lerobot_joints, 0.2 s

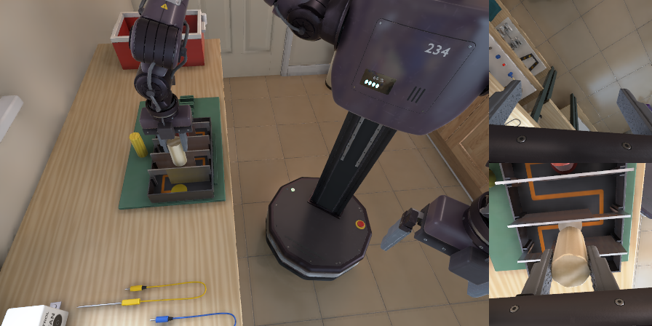R joints -23 118 10 112 -66 18 86, 408 -410 967, 0 0 -100, -61 79 0, 37. L joints 139 32 -122 108 -75 38 159, 451 149 1107, 0 0 -100, 0 100 0, 110. Torso joints 727. Base. Camera 690 -22 1500, -50 -31 -80, -54 84 1
{"right_j1.pos": -22.6, "right_j2.pos": 117.9, "right_j3.pos": 9.8, "right_j4.pos": 111.9, "right_j5.pos": -66.0, "right_j6.pos": 17.8, "right_j7.pos": 86.0, "right_grip.pos": 34, "left_j1.pos": 139.3, "left_j2.pos": 32.0, "left_j3.pos": -121.7, "left_j4.pos": 107.9, "left_j5.pos": -75.5, "left_j6.pos": 37.6, "left_j7.pos": 159.1, "left_grip.pos": 100, "t1.pos": 727.2, "forward.pos": 0.0, "left.pos": 0.0, "turn_left.pos": 0.0}

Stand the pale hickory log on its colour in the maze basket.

{"right_j1.pos": -28.5, "right_j2.pos": 117.2, "right_j3.pos": 10.0, "right_j4.pos": 111.1, "right_j5.pos": -61.6, "right_j6.pos": 14.4, "right_j7.pos": 86.3, "right_grip.pos": 0, "left_j1.pos": 139.3, "left_j2.pos": 32.0, "left_j3.pos": -121.7, "left_j4.pos": 107.9, "left_j5.pos": -75.5, "left_j6.pos": 37.7, "left_j7.pos": 159.1, "left_grip.pos": 100, "t1.pos": 727.3, "forward.pos": -0.1, "left.pos": -0.1, "turn_left.pos": 0.0}
